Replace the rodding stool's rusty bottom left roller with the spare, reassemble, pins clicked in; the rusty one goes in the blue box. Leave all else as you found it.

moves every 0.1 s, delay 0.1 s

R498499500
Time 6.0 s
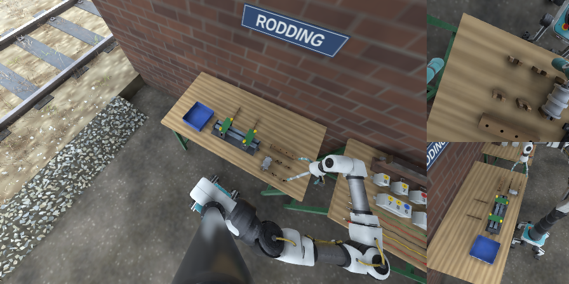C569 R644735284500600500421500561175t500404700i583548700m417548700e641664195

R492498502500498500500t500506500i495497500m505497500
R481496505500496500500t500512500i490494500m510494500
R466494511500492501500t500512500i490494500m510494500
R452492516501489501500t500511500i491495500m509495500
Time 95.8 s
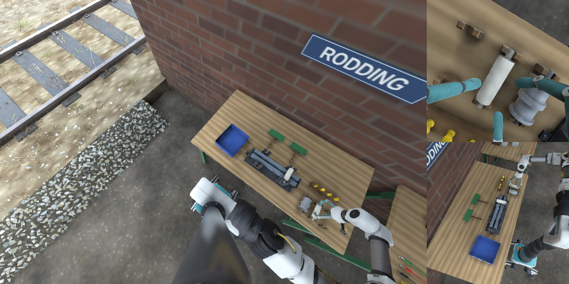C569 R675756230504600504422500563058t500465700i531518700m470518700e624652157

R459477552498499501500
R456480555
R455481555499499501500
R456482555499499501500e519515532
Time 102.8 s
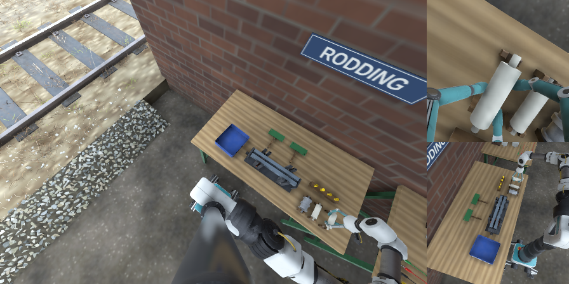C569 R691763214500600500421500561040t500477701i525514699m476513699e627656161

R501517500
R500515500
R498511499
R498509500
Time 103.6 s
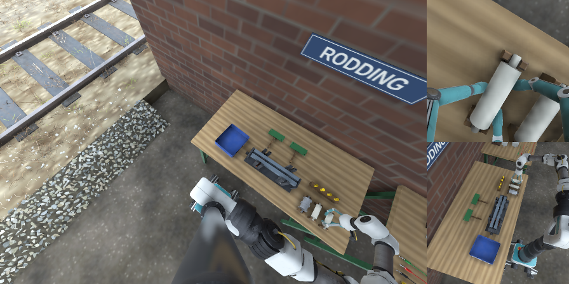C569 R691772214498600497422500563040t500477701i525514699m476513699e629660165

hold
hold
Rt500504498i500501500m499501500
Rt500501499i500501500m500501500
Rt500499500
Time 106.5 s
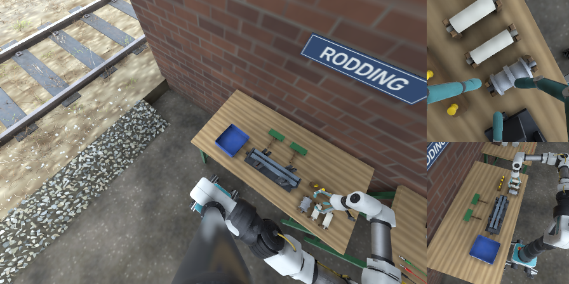C569 R663745247500600498400500506058t500465699i531517699m469517699e630657166

R456486549500476501500
R456487549500476500500
R456488549501476500500
R456489548501477500500
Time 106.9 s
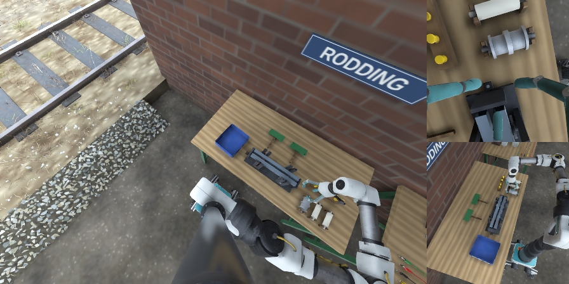C569 R651741261500600498402500482058t500465699i531517699m469517699e635660176

R455491548501477501500
R455493548501477501500
R456495549501476500500e511511545
R456496549501476500500e510510548
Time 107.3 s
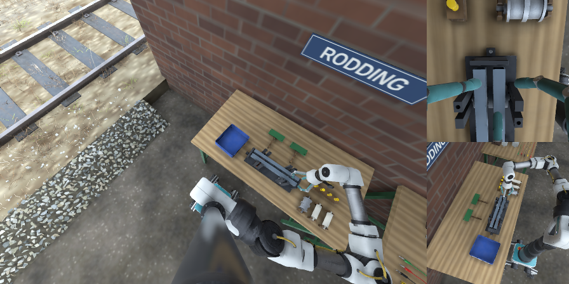C569 R636739277500600499410499456058t500465699i531517699m469517699e639665190

R456500549501476500500e508510550
R457504548501477500500
R459510545501477500500
R463515540501479500500
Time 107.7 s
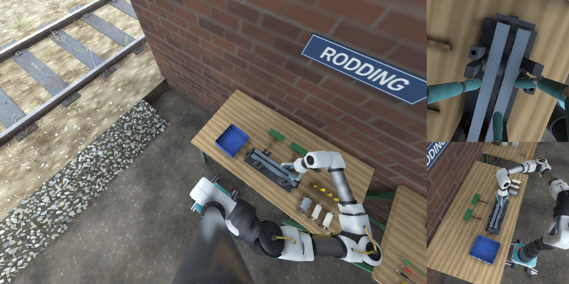C569 R621741295500600499427500431058t500465699i531517699m469517699e642669207

R470518532501482500500
R478516523501486500500
R486511513
hold
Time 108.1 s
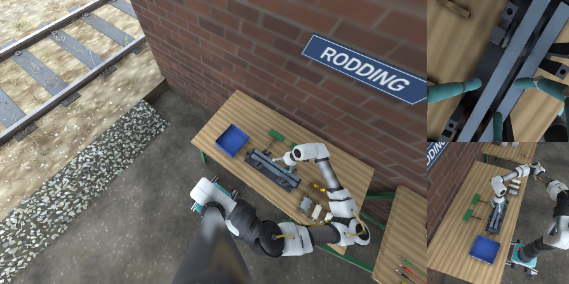C569 R615746302500600500438500421058t500465699i531517699m469517699e641673218

R497501501500499500500
hold
hold
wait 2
R498507499t500504500i496498500m504498500
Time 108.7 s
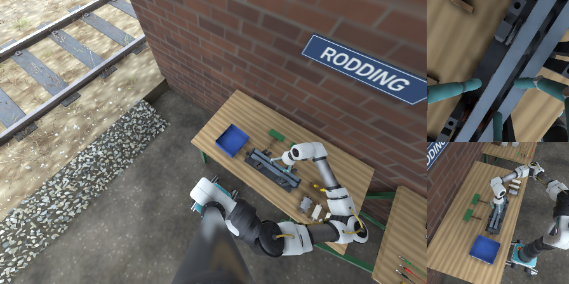C569 R615747303500600500439500421058t500465699i531517699m469517699e641673218

R499516499t500513497i484491496m516491496
R499522499t500501500i499500500m501499500
R499523500t500507499i492496499m508496499
R498519500t500495502i506504502m494504502
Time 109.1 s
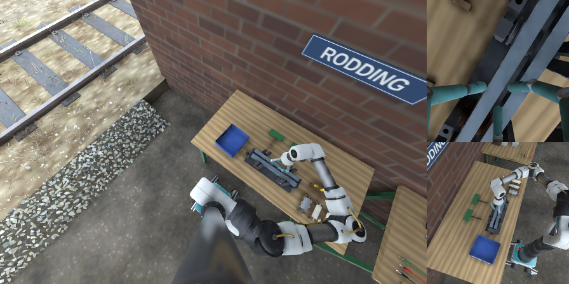C569 R615754302500600500439500421040t500473698i522513698m478513698e641676218

R498515500t500498501
R498509500
R499506500
R501504503
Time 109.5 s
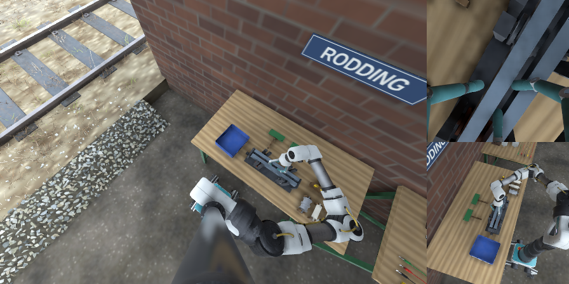C569 R615757303500600500439500421048t500469700i526515699m474515699e640677218

R503504505i501501501m499501501
R503503506
R502501504
Ri500498500m500498500
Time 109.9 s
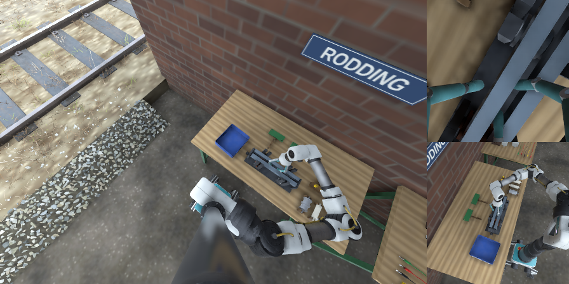C569 R616759304500600500439500421051t500469700i527518700m473518700e640678219

hold
Ri500497499
Ri499496499m501496499
Rt500518500
Rt500519500i500496500
Rt500520499m500497500
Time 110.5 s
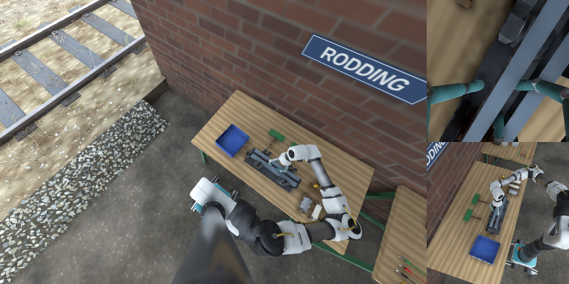C569 R616759304500600500439500421044t500479700i527517699m473517700e640678219

Rt500520497
Rt500523495
Ri499494499m501494499
Rt500518495i499491499m501491499
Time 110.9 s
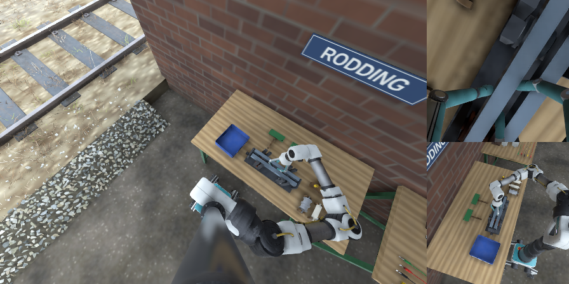C569 R616758304500600500439500421041t500489701i527521700m473521700e640678219

hold
hold
hold
hold
R498491500
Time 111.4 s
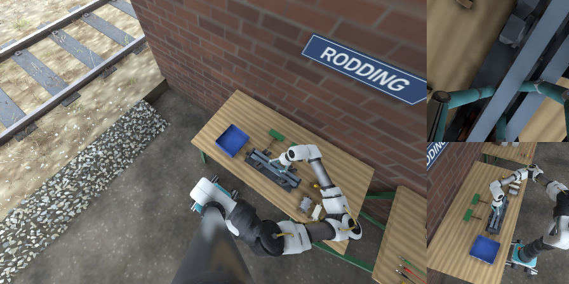C569 R616758304500600500439500421041t500489702i527522700m473522700e640678219

R499481500
R499470500
R499460501
R501448504
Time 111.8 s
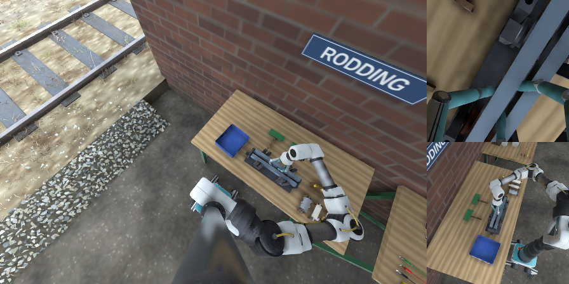C569 R616751304500600500439500421041t500489702i527522700m473522700e641675219

R505442510e504477509
R515448522e503477517
R524464534
R529492540
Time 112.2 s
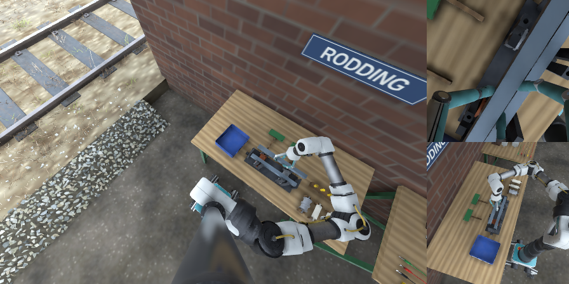C569 R622735312500600500439500421041t500489702i527522700m473522700e642668224

R529519541
R526539537
R523549533
R520552529
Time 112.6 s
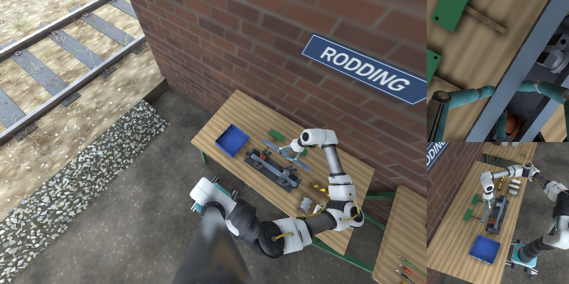C569 R630745323499600499439499421041t500489702i527522700m473522700e639672235

R518552526
R514543521
R511532515
R506518509
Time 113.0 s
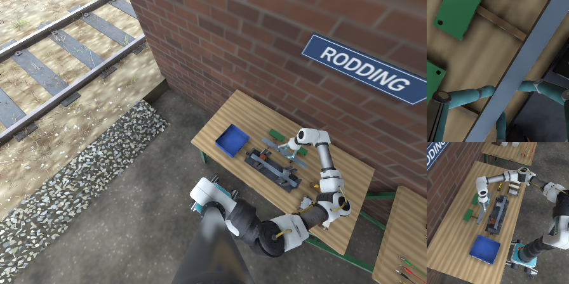C569 R636761330499600499439499421041t500489702i527522700m473522700e635678242

hold
hold
hold
hold
hold
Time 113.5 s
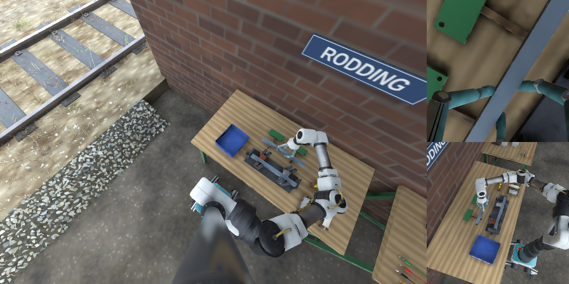C569 R637764331500600500439500421041t500489702i527522700m473522700e635680243

hold
R499496499
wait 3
R498506499
R499515499
R499520499
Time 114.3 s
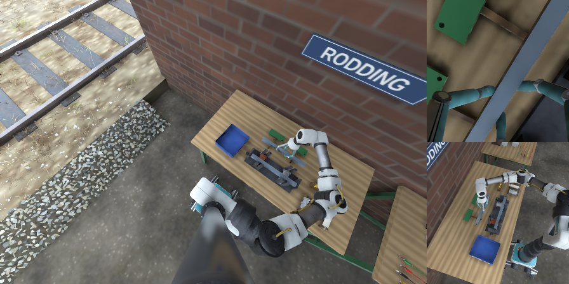C569 R637765331500600500439500421041t500489702i527522700m473522700e634681243

R499517500
R498511500
R497506500
R498502500
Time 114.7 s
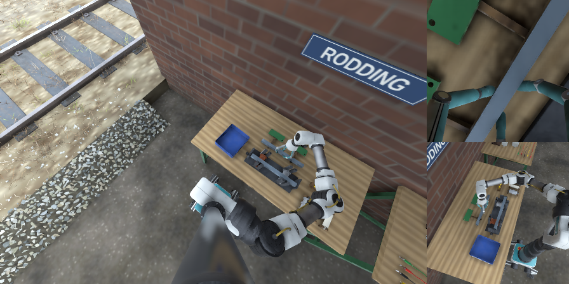C569 R637771331500600500439500421041t500489702i527522700m473522700e633683243

hold
hold
hold
R498498500t500513496i499493499m501493499
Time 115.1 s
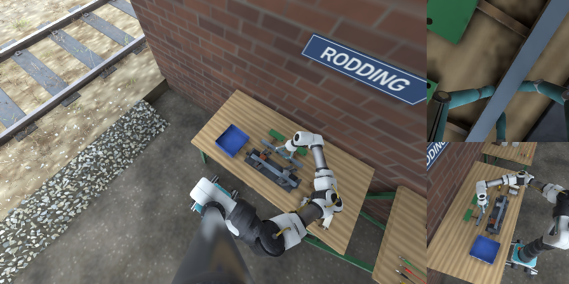C569 R637772331500600500439500421041t500489702i527522700m473522700e633683243

Rt500504499i500497500m500497500
Rt500499500i501500500m499500500
Rt500499500i501500500m498501500
Rt500498500i502501500m498501500
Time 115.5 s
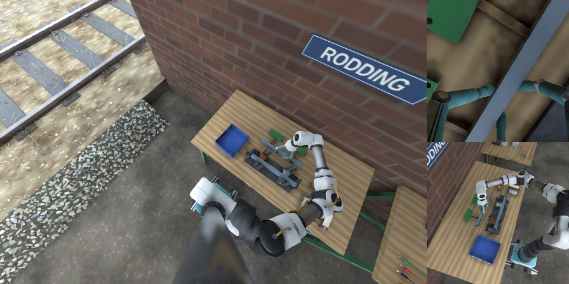C569 R637772332500600500439500421045t500487702i528523700m471523700e633683244

Rt500498500i503501500m497501500
Rt500494499i506502500m495501500
Rt500486498i511502500m490502500
Rt500483498i509501500m491500500
Rt500487498i504499499m495499499
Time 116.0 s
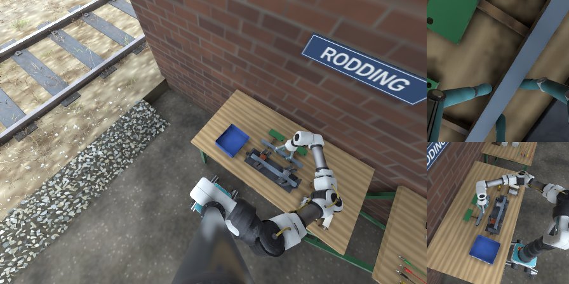C569 R637772332500600500439500421065t500473701i538525700m462525700e633683244

R498498499i499497499m500497499
R497496498i497497500m503497500
R496492496i497497500
R497483497i496497500
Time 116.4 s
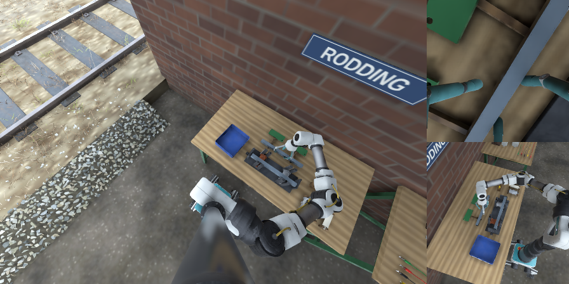C569 R637772331500600500439500421067t500467699i537522699m463522700e634683243

R497473498i496497500m502499500
R498461498i496497500m502498500
R495455495t500501500i496498500m503498500
R486459482i496498500m504498500
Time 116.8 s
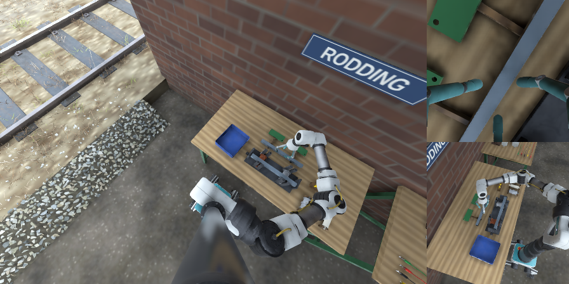C569 R636763330500600500439500421061t500467699i532519700m465520700e636678241

R474468467i496498500m504498500
R465478455m504498500
R461483450m504498500
R459486449
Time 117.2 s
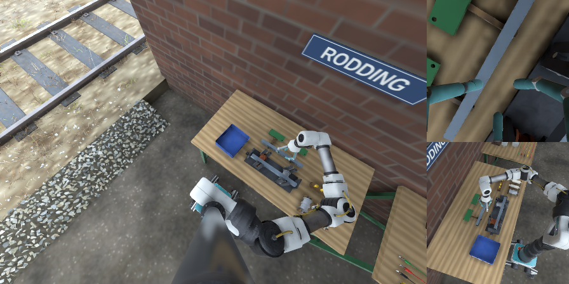C569 R628753320501600501439501421054t500468699i528517700m470518700e640675230

R459487449
R460488451
R463488453
R470490462
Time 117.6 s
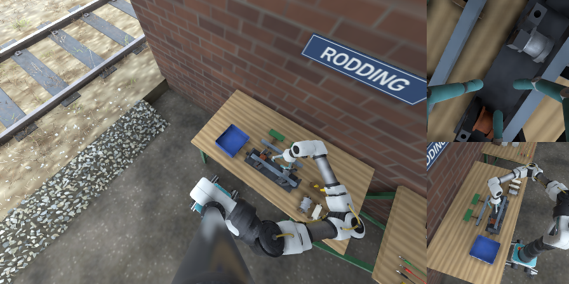C569 R615749304501600501439501421052t500468699i528516700m472517700e641674217

R477492471
R485495483
hold
hold
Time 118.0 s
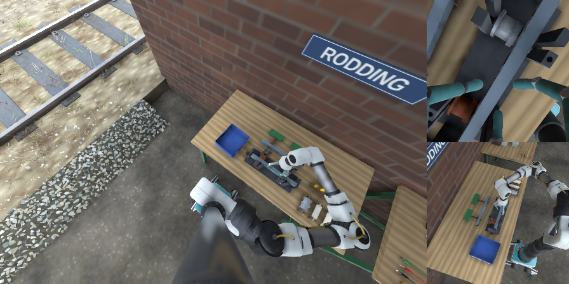C569 R608746295500600500439501421052t500468699i528516700m472517700e641673212

hold
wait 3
R498500500
hold
hold
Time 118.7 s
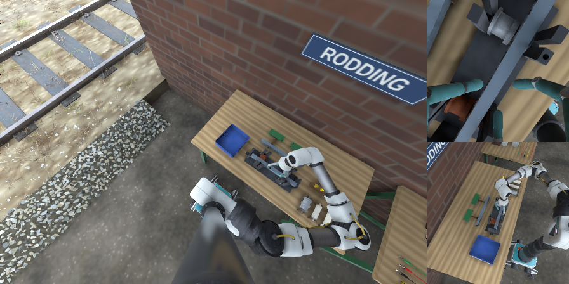C569 R608747294500600500439500421052t500468699i528516700m472517700e641673213

R499508500t500503499i496498499m505497498
R499516500t500510498i487492497m514492496e500502495
R499523499t500504499i495497499m505497499
R499523500t500498501i503501501m496502501
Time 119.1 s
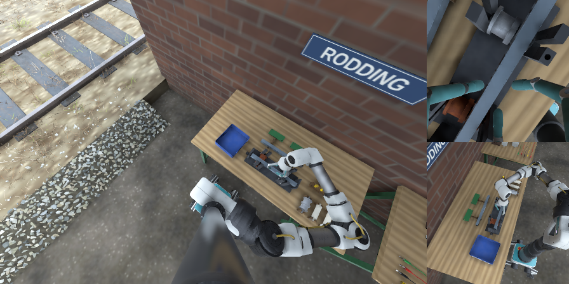C569 R608751294500600500439500421033t500475698i519511698m481511697e641674212

R498519500
R498515500i505503501
R499509500
R499506500
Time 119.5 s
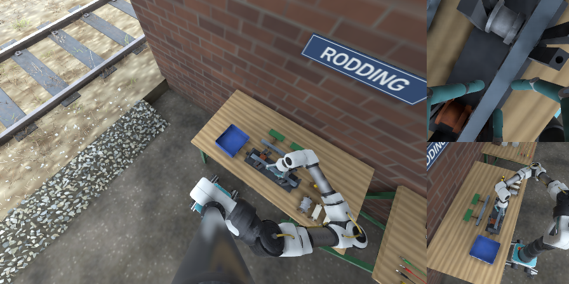C569 R608757294500600500439500421048t500470699i526515699m474515699e641677212

R501504503
R503504506
R503502506
hold
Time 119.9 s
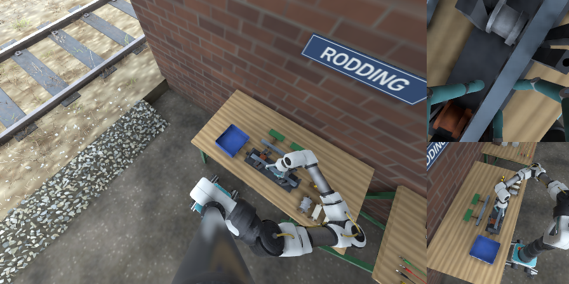C569 R609759296500600500439500421049t500470699i527517699m473516699e641677214

Ri500498500
Rm500498500
hold
Ri500497500m500497500
Rt500518500
Rt500519500
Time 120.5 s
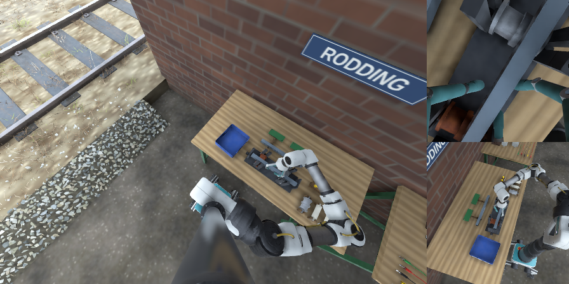C569 R610759296500600500439500421049t500470699i527517699m473517699e641677214

Rt500520499
Rt500522496
Rt500523495m501496500
Rt500521495i500495500
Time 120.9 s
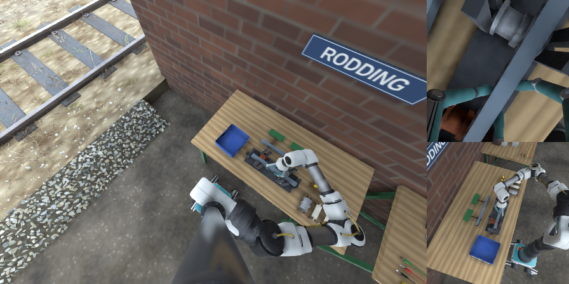C569 R610759296500600500439500421040t500487701i527520700m473520700e641677214

Rt500517495i499491499m501491499
hold
hold
hold
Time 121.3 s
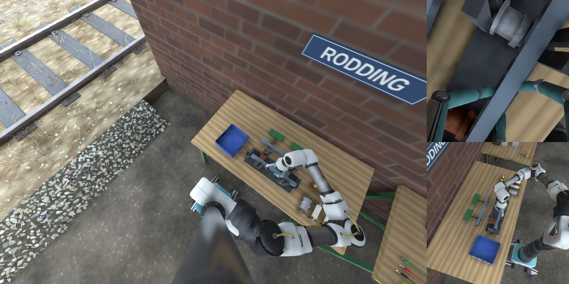C569 R610759296500600500439500421041t500489701i527522700m473522700e641677214

R499491500
R499482500
R499472500
R500464502
R507457511
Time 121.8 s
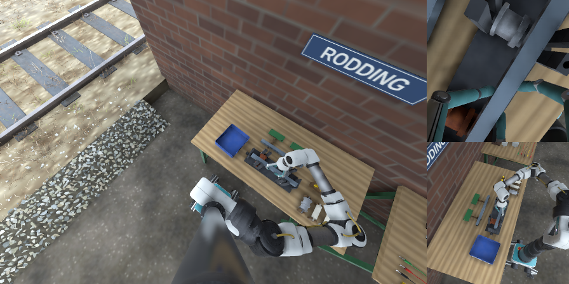C569 R610753296500600500439500421041t500489702i527522700m473521700e641675213

R516454524
R526456537
R532465545
R535482549
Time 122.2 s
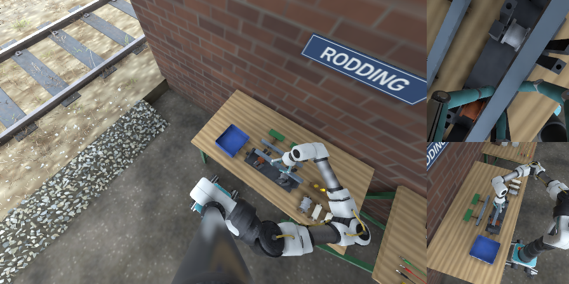C569 R616740304500600500439500421041t500489702i527522700m473521700e642671221

R536501550
R536519549
R535531547
R533538545
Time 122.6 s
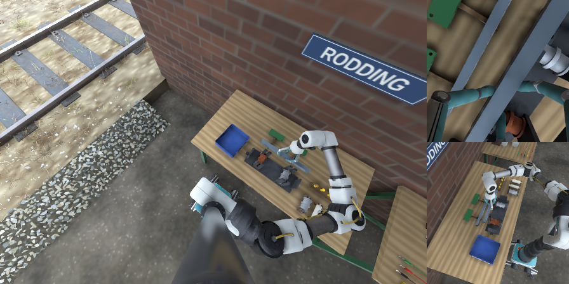C569 R630743323499600499439499421041t500489702i527521700m473521700e639672234

R532540543
R531540542
R530538540
R524533533
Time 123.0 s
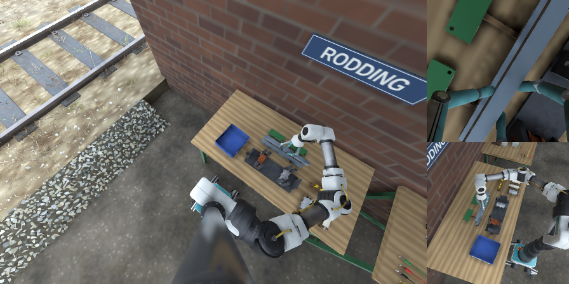C569 R641757337499600499439499421041t500489702i527521700m473521700e633677248

R517525524
R510514514
R504505506
hold
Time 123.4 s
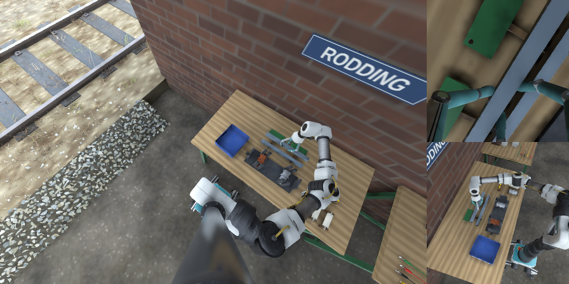C569 R646764343499600500439499421041t500489702i527521700m473521700e629679255

hold
hold
R499507499
R499515499
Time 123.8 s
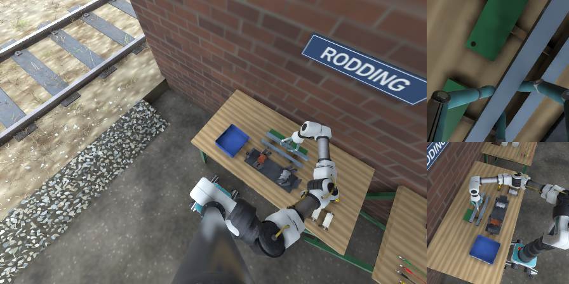C569 R646764343500600500439500421041t500489702i527521700m473521700e629679255

R499520499
R498516500
R498511500
R498506500
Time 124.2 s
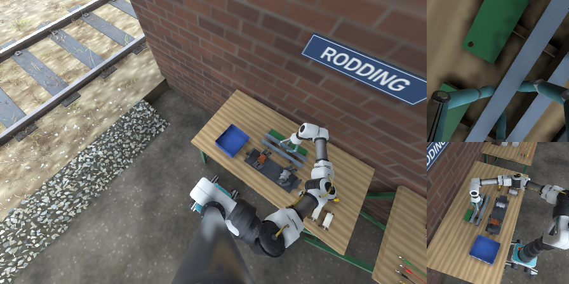C569 R646772343500600500439500421041t500489702i527522700m473521700e628682256

hold
R498499499
hold
hold
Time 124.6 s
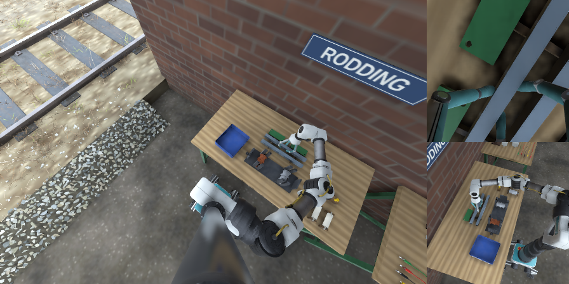C569 R646773343500600500439500421041t500489702i527522700m473521700e627683257

hold
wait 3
R499498499t500508498i499495500m501495500
Rt500499500i500500501m500499500
Ri501500500m499500500
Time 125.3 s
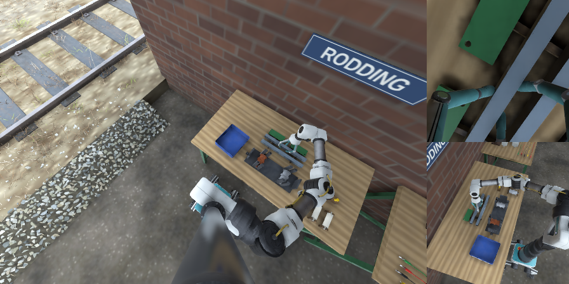C569 R646773343500600500439500421042t500488702i527522700m473522700e628683257

Rt500498500i502500500m498500500
Rt500499499i503501499m497501499
Rt500498500i503501500m497501500
Rt500490499i508502500m492502500
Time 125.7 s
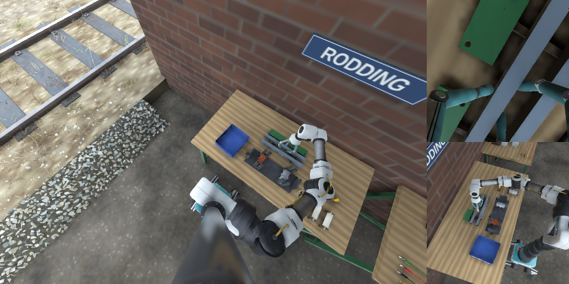C569 R647773343500600500439500421047t500486701i529523700m470523700e628683257

Rt500481499i512503500m488503500
Rt500475498i516504499m484505500
Rt500477498i516506499m484506499
Rt500481499i516507500m484507500
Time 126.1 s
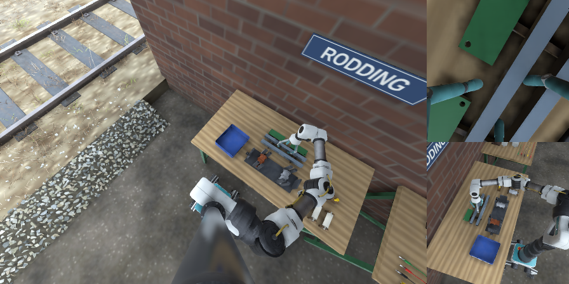C569 R647773343500600500439500421086t500459700i546528700m454528700e628683257

Rt500487500
Rt500493500i505502500m495502500
Ri500499500m500499500
Ri498498500m503498500
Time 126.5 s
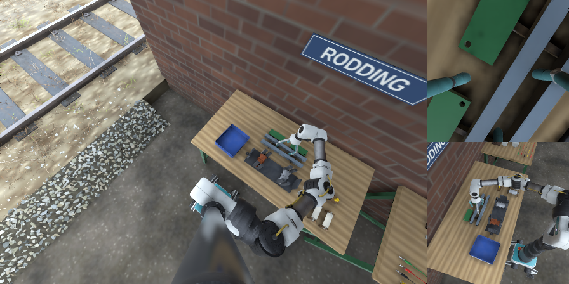C569 R647773343500600500439500421108t500447699i555532700m445532700e628683257

Ri497498500m504498500
Ri496498500m504498500
Ri496498500m504498500
Ri496498500m504498500
Ri496497500m504498500
Ri496497500m504498500
Ri497498500m503498500
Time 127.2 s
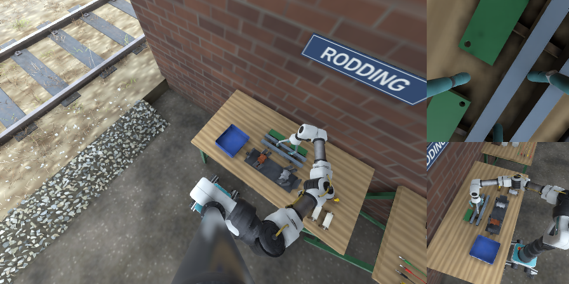C569 R647773343500600500439500421096t500447699i547527700m453528700e628683257

R497497499
R496494497
R496485496
R497472497
R498461498500503500500
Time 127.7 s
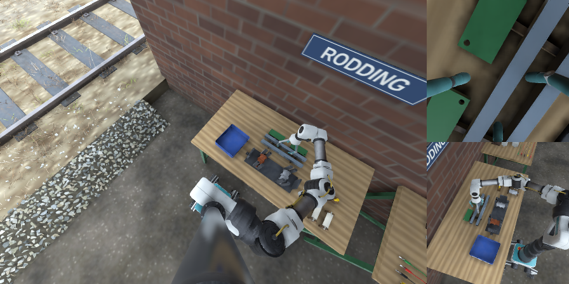C569 R646770342500600500439500421094t500447699i547526700m454527700e629681255

R497455499500507500500
R492456497500512500500
R484461493499518500500
R476468489499522500500
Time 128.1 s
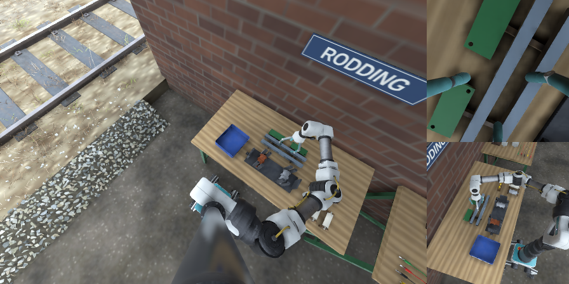C569 R644755341500600500430500429094t500447699i547526700m454527700e632676252

R470473486500524500500
R467476484500524500500
R464477484500524500500
R463478484499525500500
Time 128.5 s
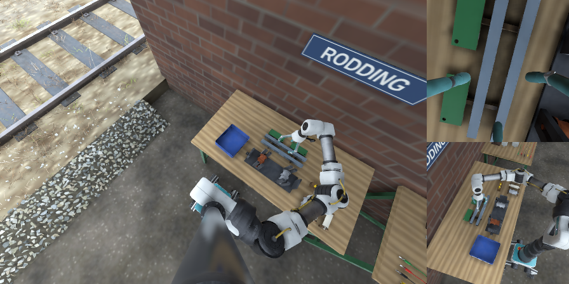C569 R636748337501600500415501447094t500447699i547526700m454527700e635674247

R462480484499525501500
R462483483500525501500e505497488
R462486482500525501500
R461488482500525500500
